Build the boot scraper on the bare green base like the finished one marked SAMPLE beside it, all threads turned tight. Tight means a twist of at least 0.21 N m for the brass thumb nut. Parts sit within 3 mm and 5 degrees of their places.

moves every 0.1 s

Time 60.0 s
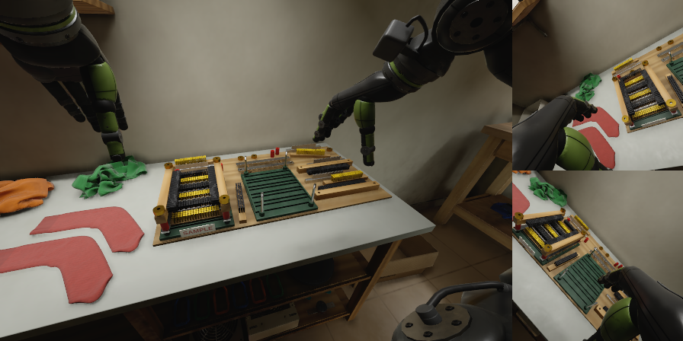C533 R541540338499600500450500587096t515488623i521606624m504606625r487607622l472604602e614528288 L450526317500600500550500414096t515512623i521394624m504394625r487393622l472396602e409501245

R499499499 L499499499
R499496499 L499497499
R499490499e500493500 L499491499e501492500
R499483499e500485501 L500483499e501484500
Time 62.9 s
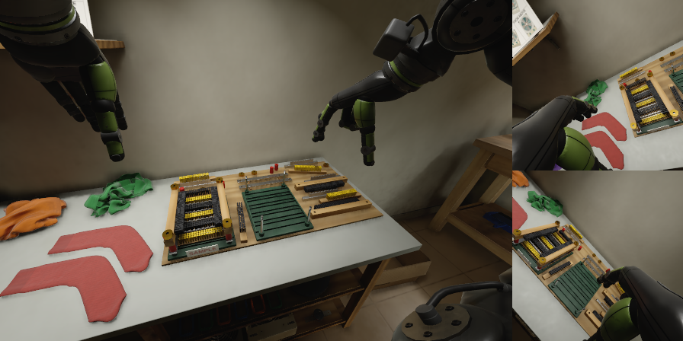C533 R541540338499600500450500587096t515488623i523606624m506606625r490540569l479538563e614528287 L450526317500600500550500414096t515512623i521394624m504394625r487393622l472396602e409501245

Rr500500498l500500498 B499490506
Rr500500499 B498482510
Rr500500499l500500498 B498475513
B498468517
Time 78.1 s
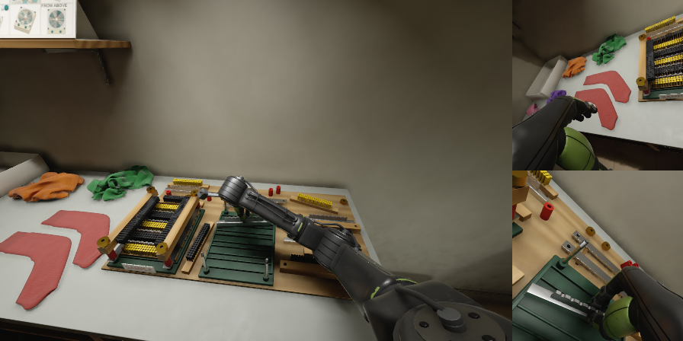C533 R490631379510599496513503599001t514535624i523549625m506553624r490543556l478542551e549602325 L381580290500600500550500414096t515512623i521394624m504394625r487393622l472396602e373544197

R504502500t500497500i501505501m500505500
R508489501500501500500t501492500i501516501m500511501r500499502l500499501
R514475504t501485500i501525499m500514501r500497504l501498505
R522465508501502501500t501488500i500519499r500499505l500499503e513484509
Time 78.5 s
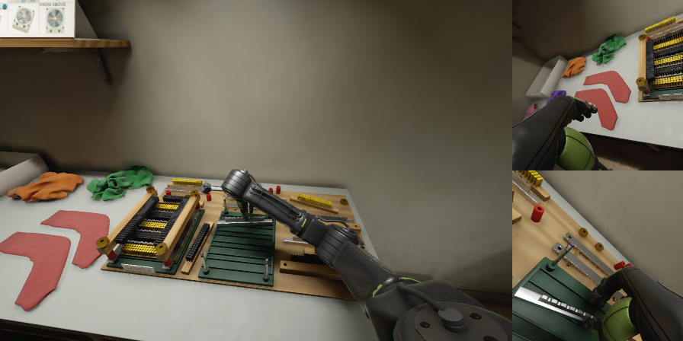C533 R493624380509599496515503599027t515524624i524566626m506566625r490541559l478541554e551601326 L381580290500600500550500414096t515512623i521394624m504394625r487393622l472396602e373544196

R530463511501503502500t500497500i500509499m500506500r500499503l501498505
R534464513500504502500r500500502l500500503
R535469513500504501500i500498500m500501500r500500502
R539481515501504501500r500500502l500500502
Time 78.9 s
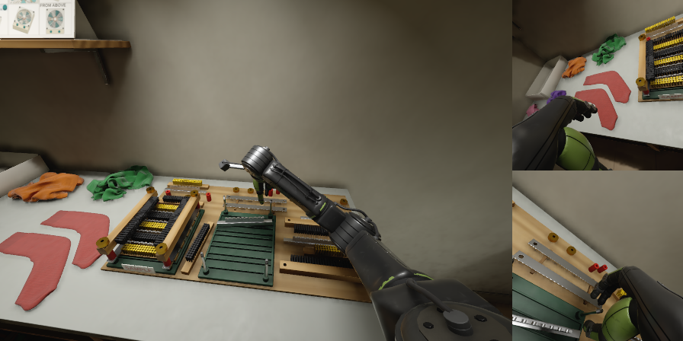C533 R506611385507600496520502598032t515523624i524571625m506569625r490541562l478540557e559594329 L381580290499600500550500414096t515512623i521394624m504394625r487393622l472396602e373544196

R544495517501505502500r500500502
R546506518501505502500r500500502
R546512518501505501500r500500502l501500501
R545515517501505501500r500500502e529498490
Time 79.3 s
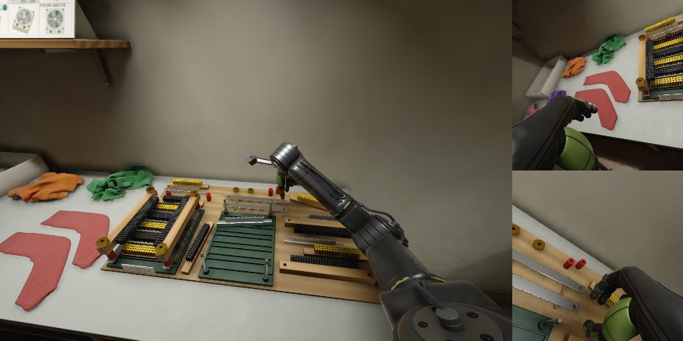C533 R528614394504600497528502596031t515524624i524570625m506569625r490541565l478540559e572593325 L381580290500600500550500414096t515512623i521394624m504394625r487393622l472396602e373544196

R543516516502505502500e527497490
R542517516502505502500r500499501l500499501
R543517517501505502500
R543517517501505501500
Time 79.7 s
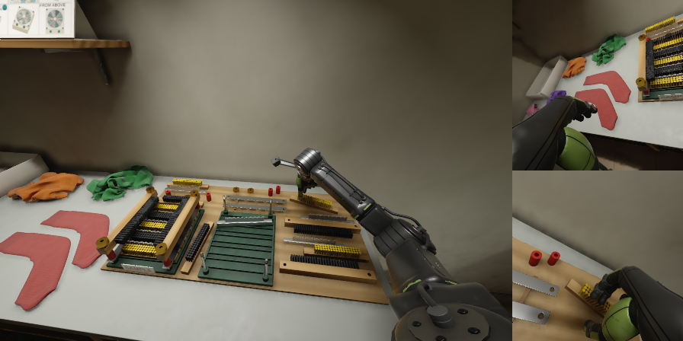C533 R546621402501600498535501594031t515524624i524570625m506569625r490540566l478539560e582592321 L381580290499600500550500414096t515512623i521394624m504394625r487393622l472396602e373544196

R541517516502504501500
R535514513502504501500
R527510510501503501500
R514504505
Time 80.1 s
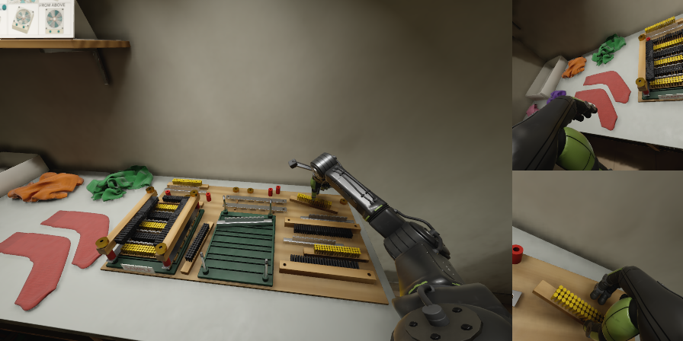C533 R559627408499600500539501592031t515524624i524570625m506569625r490540566l478539560e587591318 L381580290499600500550500414096t515512623i521394624m504394625r487393622l472396602e373544196

R504500500
hold
hold
R486493493501498500500t500505500i500495500m500495500
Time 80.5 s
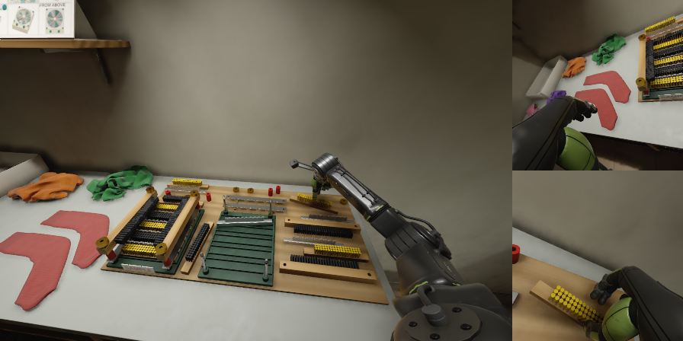C533 R560627408499600500539500592031t515524624i524569625m506569625r490540566l478539560e587591318 L381580290499600500550500414096t515512623i521394624m504394625r487393622l472396602e373544196

R471487487500495500500
R461484483500493500500t500505500i500495500m500495500
R457481481500492500500t500504500i500495500m500496500
R456480480500492500500t500502500i500499500m500499500e488500507
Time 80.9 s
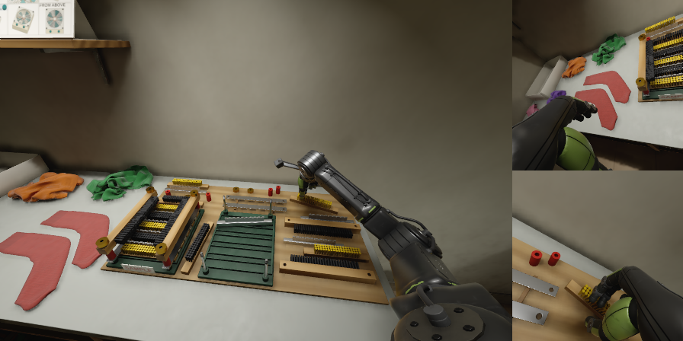C533 R542620400499600500529500596018t515530624i524563625m506563625r490540566l478539560e584593319 L381580290499600500550500414096t515512623i521394624m504394625r487393622l472396602e373544196

R455480479500492500500t501512497i499494498m500494498r500500498l501501498e485500509
R455480480500492500500t500504499i499497499m500498499r500501500l501500499e481501510
R454481480500492500500t501511496i499493498m500494498r500501498l500500498
R455484480500492500500t500499501i500501501m500500501r500500501l500500501
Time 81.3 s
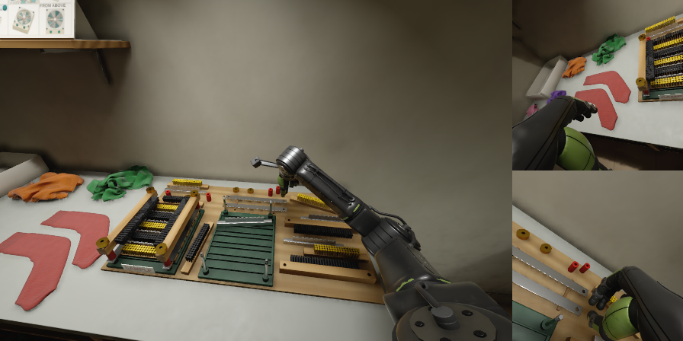C533 R522613392500600501517499598004t516539622i523557624m506558624r490541564l479539558e577593323 L381580290499600500550500414096t515512623i521394624m504394625r487393622l472396602e373544196

R454489479500491500500t500506499i500499500m500497500r500500499l500500499
R455499479500491500500t499493503i501504502m500504502r500500502l500500501
R455509480500492500500i501503501m500503501r500500501
R458520481500493500500
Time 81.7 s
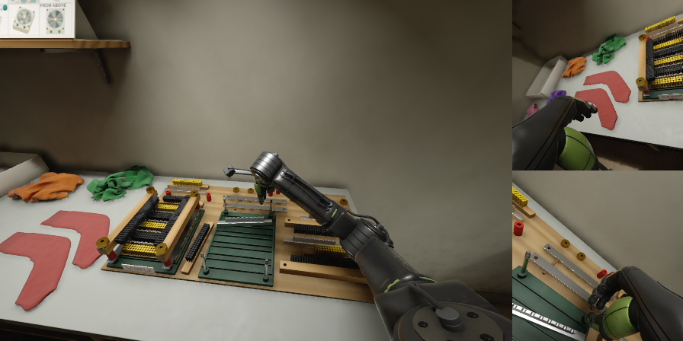C533 R502614383500600501505499600012t515534624i524561626m506561625r490540566l478539559e565597326 L381580290499600500550500414096t515512623i521394624m504394625r487393622l472396602e373544196

R463526484500493500500i500501500
R470526486500494500500
R477521489500495501500
R488511494
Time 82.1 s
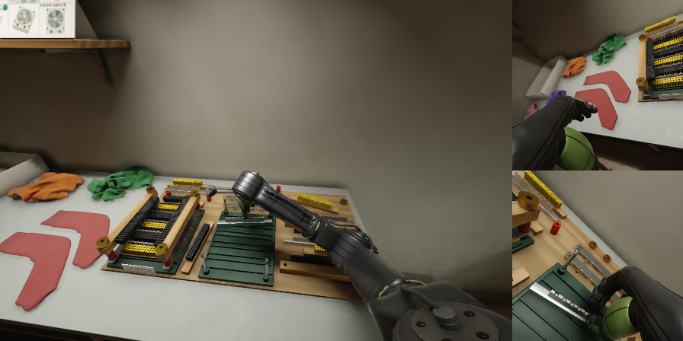C533 R490625377500600501496499600014t515533625i524561625m506561625r490540566l478539559e558602324 L381580290500600500550500414096t515512623i521394624m504394625r487393622l472396602e373544196

hold
R501499499
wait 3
R502499500
R503500501
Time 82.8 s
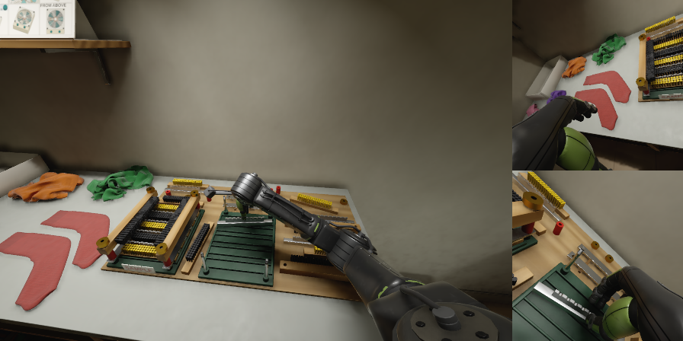C533 R489625377500600501496499600014t515533625i524561625m506561625r490540566l478539559e557603323 L381580290500600500550500414096t515512623i521394624m504394625r487393622l472396602e373544196

hold
hold
hold
R501507498e502500500
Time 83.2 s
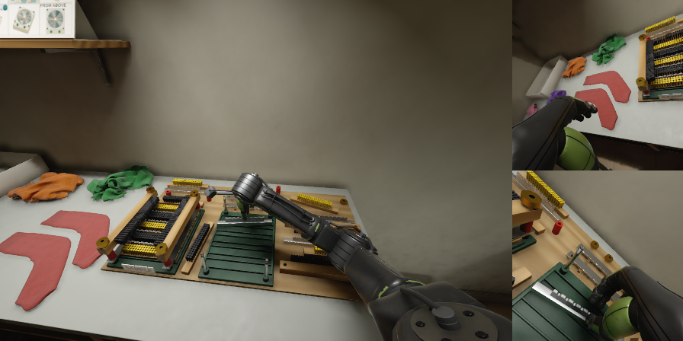C533 R490625378499600501496499600014t515533625i524561625m506561625r490540566l478539559e558603323 L381580290500600500550500414096t515512623i521394624m504394625r487393622l472396602e373544196

R500514497500499500500
R501511498
R501503499
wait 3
Rt500506500i500495500m500495500
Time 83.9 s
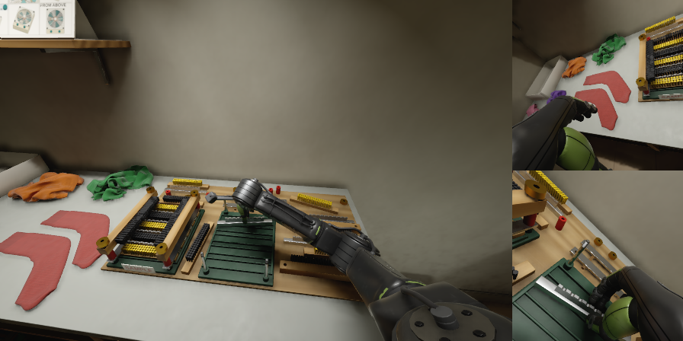C533 R490629377500600501495499600014t515533625i524561625m506561625r490540566l478539559e559604322 L381580290500600500550500414096t515512623i521394624m504394625r487393622l472396602e373544196

hold
Rt500506500i500494500m500495500
Rt500506500i500494500m500495500
R501497499i500494500m500495500
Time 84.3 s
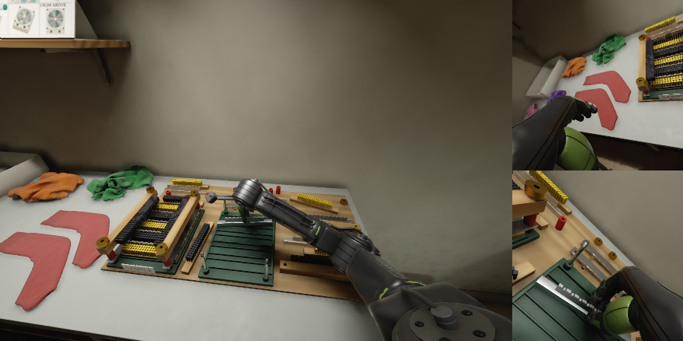C533 R490629377500600501495499600002t515539625i524555626m506556626r490540566l478539559e559604322 L381580290500600500550500414096t515512623i521394624m504394625r487393622l472396602e373544196

R501485499502502499500t500503499i500498499m500499499
R501475498504504499500t501510496i499496498m500497498r500500499
R500482496508506498500t502517493i498494497m499494496r500500497l501500497
R500495495512508497500t502520492i498492496m499491495
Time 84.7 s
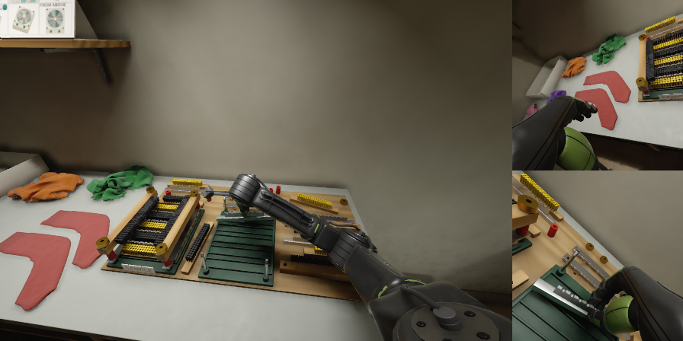C533 R490623377502600507501493600000t515540625i524554626m506555626r490540565l479539559e557603324 L381580290500600500550500414096t515512623i521394624m504394625r487393622l472396602e373544196

R501501495512508497500t502518493i498491496r500500497
R501501496509507497500r500500497l501501498
Rl501501498
R501499499501501500500r500500497l500500498
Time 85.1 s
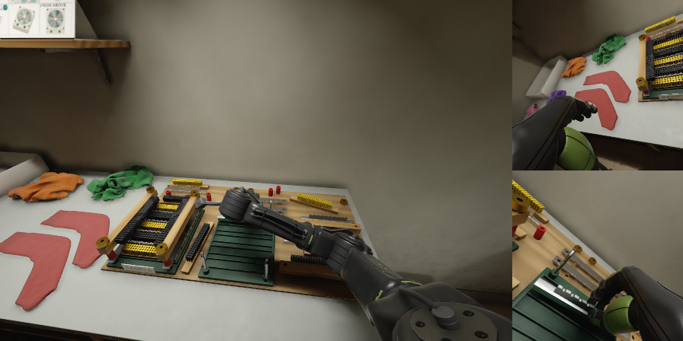C533 R490623376507598520509479597000t515541624i525554625m506555625r490540561l479540555e555604323 L381580290500600500550500414096t515512623i521394624m504394625r487393622l472396602e373544196

Rl500500498
R501499500r500501497l500500498
R501499500
R502502500501502499500i497491497r499501498l500501498
